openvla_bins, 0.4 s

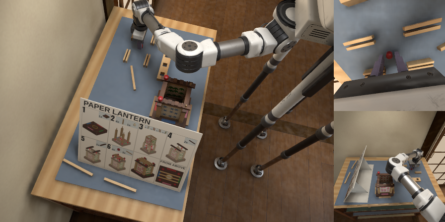R -129 -331 1284, -10 43 90, -22 87 -44, 30. Base. Camera 1852, 10 -43 -90

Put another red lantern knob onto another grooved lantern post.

128 131 132 128 128 128 70 128 128 128
